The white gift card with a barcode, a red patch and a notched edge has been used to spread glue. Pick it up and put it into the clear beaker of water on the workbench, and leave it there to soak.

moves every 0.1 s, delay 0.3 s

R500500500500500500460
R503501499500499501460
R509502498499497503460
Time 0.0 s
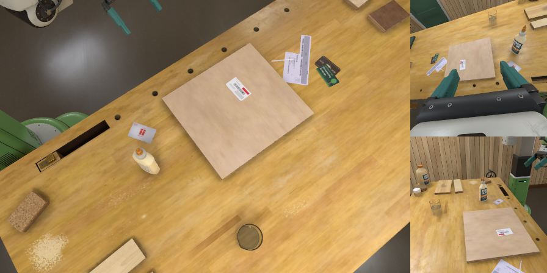C571 R454669387557560444425511435094e426688481

R518506496498493505500
R528510494497489508500
R534514493496487511460
R536517493495486512460
R536520493495485511460
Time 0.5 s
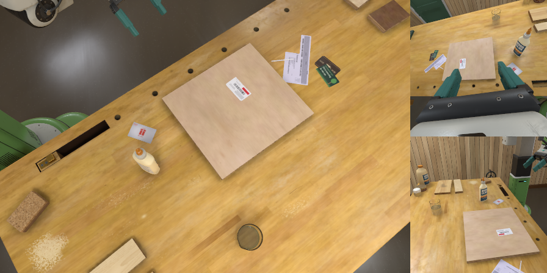C571 R461672385557563448431503428075e429688479

R536521493496485511460
R535522493496485512500
R534523493495485512500
R533524493495485512500
R533524493496485511500
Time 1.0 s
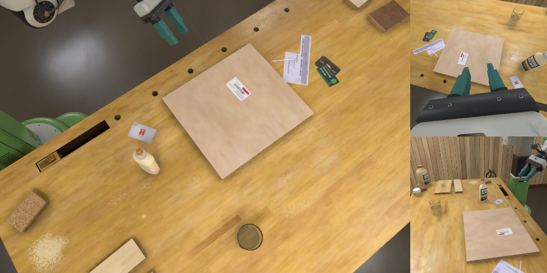C571 R480682382555572457453484413030e436690472

R533525493496485511500
R532526493496485512500
R531526494495486512500
R530526494495486511500
R530527494496485511500
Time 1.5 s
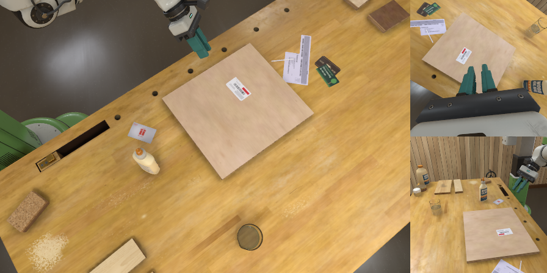C571 R496694379550579464480470407017e442693465

R530528493496485512500
R529529493495485512500
R528530493495485511500
R526530493496486511500
R525531494496486511500
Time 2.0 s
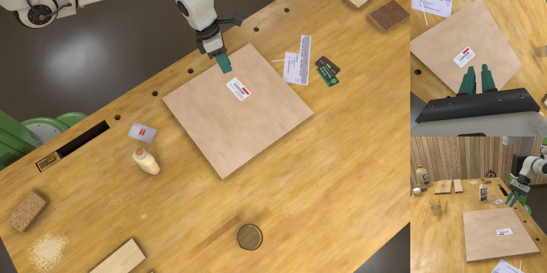C571 R512709375540586469513461409017e448697455

R523533495496485511500
R521534495496485512500
R517533495496487510500
R512531496497490508500
R507525498498494504500
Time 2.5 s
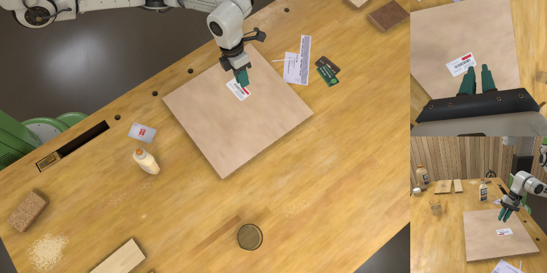C571 R525726372529591471544461419017e452702444

R504517499
R502510500500499500500
hold
R500500500
hold
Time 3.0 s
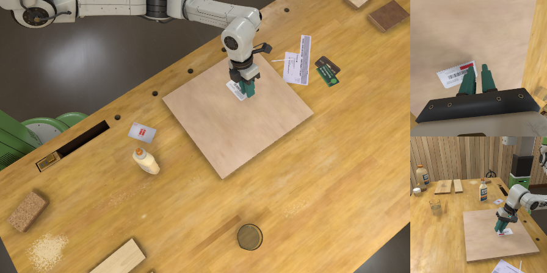C571 R530739371523593471558463428017e453706437

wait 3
R498500499
R497502498
R497503498
R497502499
R497502499
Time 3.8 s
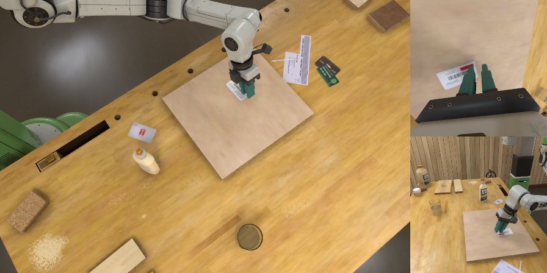C571 R530740371524593471558463428017e453707437

R498503499
R499504499
R499505499
R499505500
R500505500
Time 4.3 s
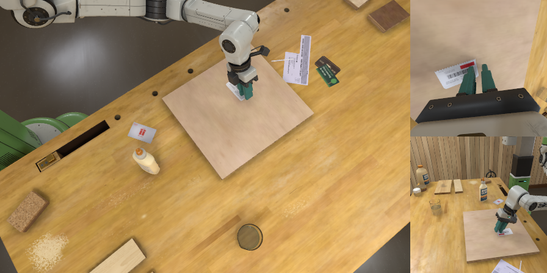C571 R529741370524593471558463428017e452708437

R500499500
R500499500
hold
hold
hold
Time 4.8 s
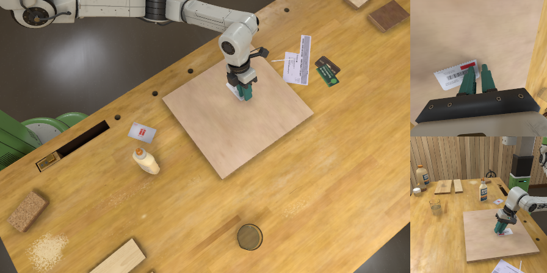C571 R528743370524593471558463428017e452709437

hold
R500501500
R500503500
R499503502
R497503505
R494503509
R491503511
R490503512
R490503513
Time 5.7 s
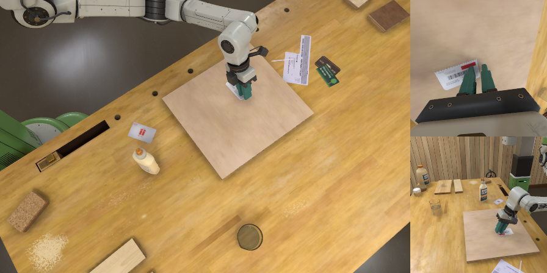C571 R528743371524593471558462428017e452709438

R490503514
R490503514
R490503513
R490503513
R490503513
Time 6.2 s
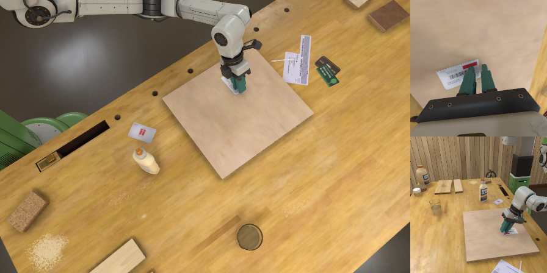C571 R522743378524593471558462428017e447713445

R490503513
R490503514
R490503514
R490503513
R490504513
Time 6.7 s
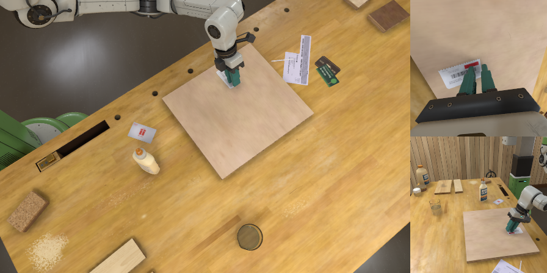C571 R518743384524593471558462428017e443715449

R490504513
R491503514
R490503514
R490504514
R492504511
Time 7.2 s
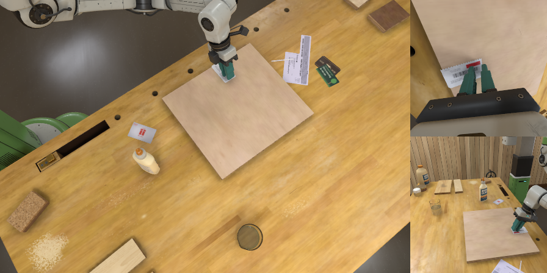C571 R513743391524593471558462428016e438718454

R494503508
hold
hold
hold
R499499501
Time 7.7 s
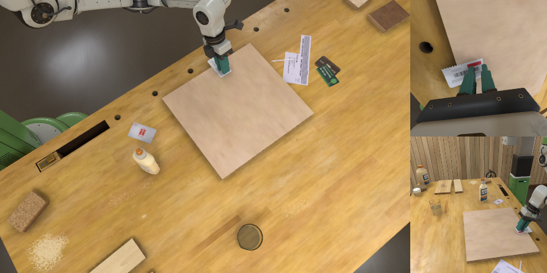C571 R509743396524593471558462428017e434720458

R498495502499500500500
R495491506494501495500
R492490511488501491500
R487492517485501489500e458529514
R484495520484502488500e452533510
R484497520484502488500
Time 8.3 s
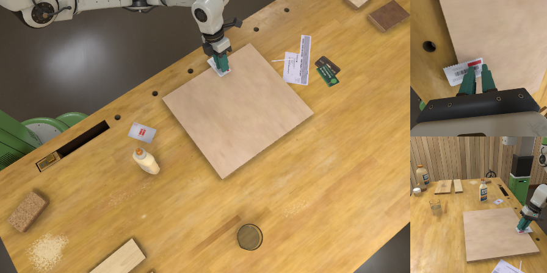C571 R508741397526591468557459429017e431721460

R487500519484501488500
R488503516484501488500
R489506514484502488500
R493511509484501489500
R497514505485500490500
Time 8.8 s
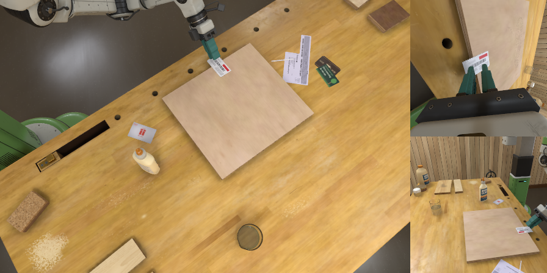C571 R501739407543571444543430443017e408738462

R500512499491500493500
R503507494
R508503488
R511500484
R509493488
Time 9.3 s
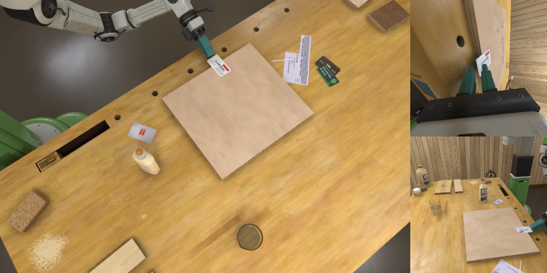C571 R498744411553545428527411463017e393753449

R504487494
R502483497
R502484497
R502488497
R501492498
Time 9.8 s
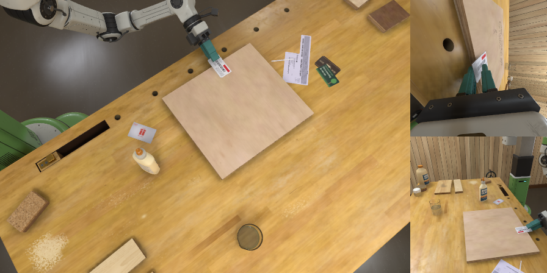C571 R502742406553545428527411463017e397751450

R500496499
hold
hold
R500500500500500500482
hold
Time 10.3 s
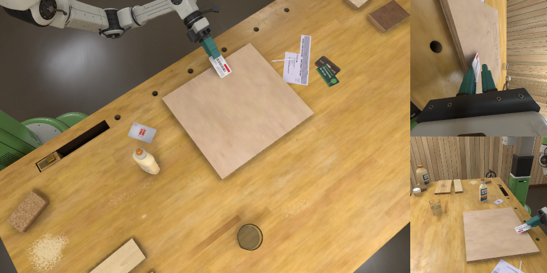C571 R503737405553546428527411463017e399749452

hold
hold
hold
hold
hold
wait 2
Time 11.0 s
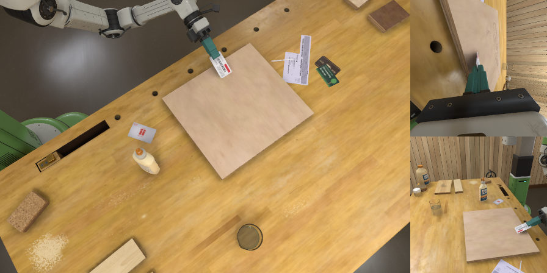C571 R503737405553545428527411463000e399749452

hold
R500494498501500501500
R501486494502500502500
R502476485504500503500
R503469475506500504500e529474519
R504467464507500505500
R505469457507500505500
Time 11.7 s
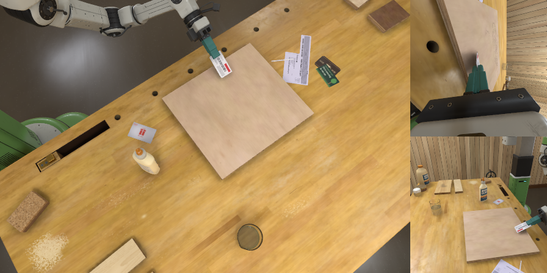C571 R503733403552548429528412462000e403746455

R505472453507500505500
R505475451507500505500
R506478449507500505500
R506480448506500505500
R506482448505500504500
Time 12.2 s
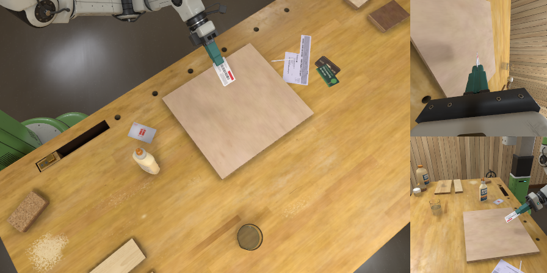C571 R506717382547561436536421451000e426728459

R506484447505500503500
R505486446505500503500
R505487445504500503500
R505488446503500502500
R505490445503500502500
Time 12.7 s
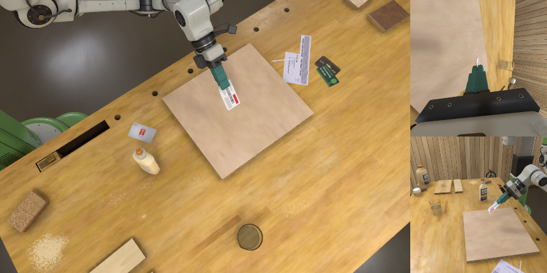C571 R509708358542570443542429443000e445713448

R505491445
R505492444
R504493444500500500500e512478456
R504495443e509479454
R505496444
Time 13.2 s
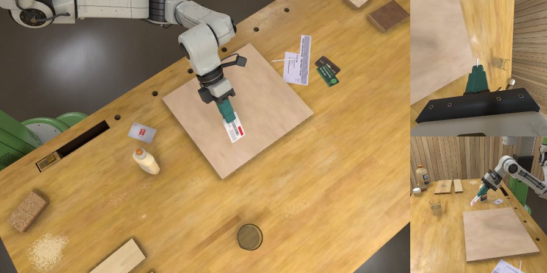C571 R512703329539576447545434439000e459699425

R505497444501500500500
R505497444502500501500
R505498444502500501500
R506501445502500501500
R506505446502500501500
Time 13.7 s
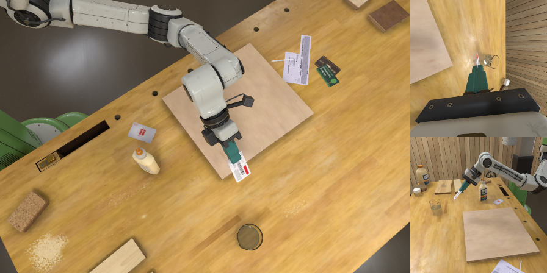C571 R515700296538577448545436438000e463686393

R505508453502500501500
R504509462
R504509475
R502508486
R502504495
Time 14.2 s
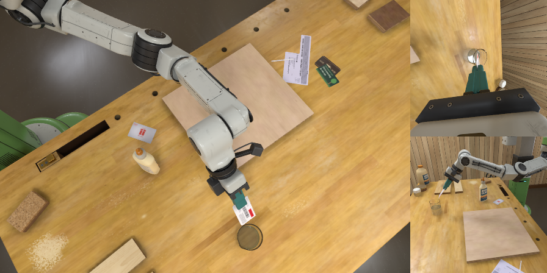C571 R517702271535580451547440435000e457677369

hold
hold
hold
hold
R500500500
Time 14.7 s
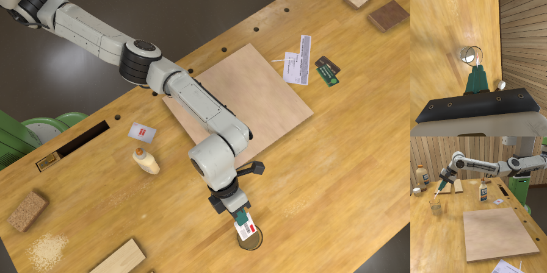C571 R518705263536580451547440435000e452674359

R501502500
R502506499
R503512498
R503518497
R503523497
R504525495
R504523494
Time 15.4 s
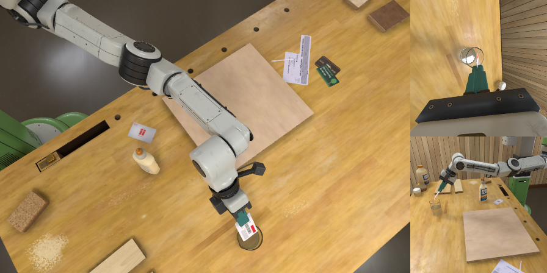C571 R519708263536580451547440436000e451674358

R503519494
R502514496
R502509498
R501504499
hold
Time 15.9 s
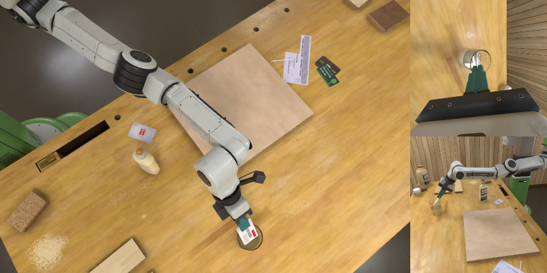C571 R521719260536580451547440435000e448676353

hold
hold
R500500500500499500512
hold
hold
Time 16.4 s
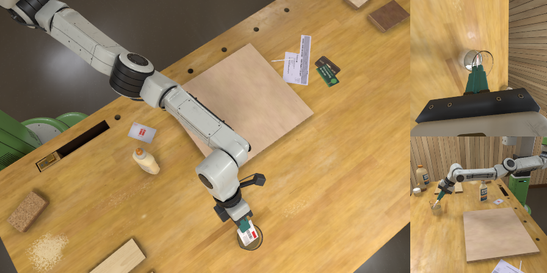C571 R521722260536580451547440436000e446676351

hold
hold
hold
R499496500
R499491501
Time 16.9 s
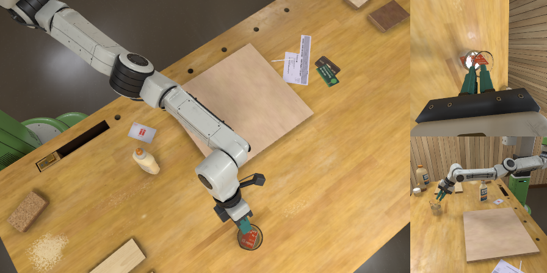C571 R522722260536580452547440436012e446676351

R498484503
R498477505
R496470507500501500540
R493463509500501500540
R491462512500500501540e511490518
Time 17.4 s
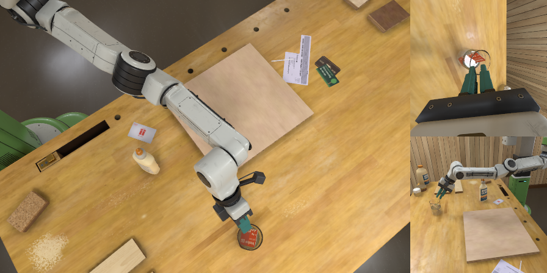C571 R521716261536580451547439436012e449676354

R490463513500500501540e512487519
R491469512500500500539e510490517
R493479509e507496510
R496487505
R498494502
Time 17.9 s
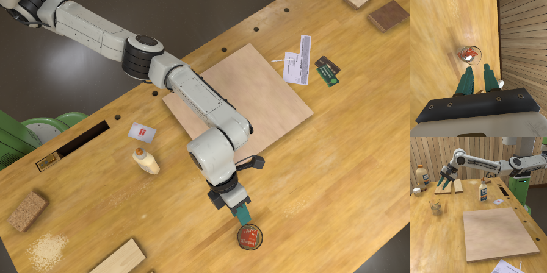C571 R517699266536580451547439436030e454672362

hold
hold
hold
hold
hold
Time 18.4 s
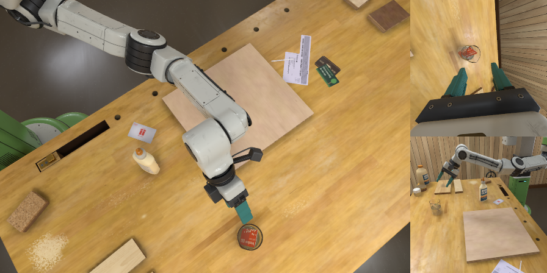C571 R516695268536580451547440436056e455671366

hold
hold
hold
hold
hold
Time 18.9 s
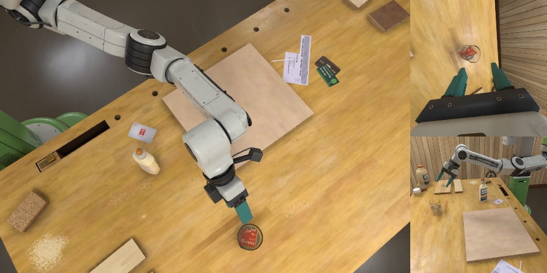C571 R516695268536580451547440436056e455671365

hold
hold
hold
hold
hold
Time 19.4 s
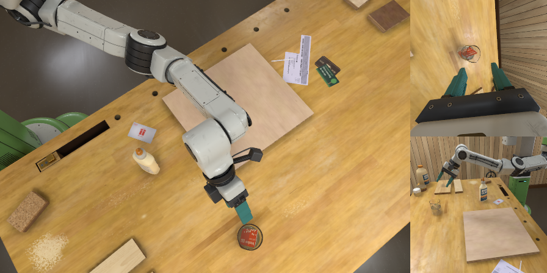C571 R516695268536580451547440436056e455671365

hold
hold
hold
hold
hold
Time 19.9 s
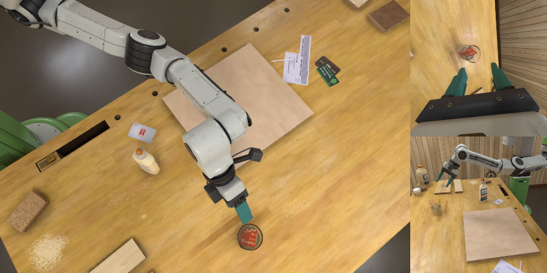C571 R516695268536580451547440436056e455671365

done
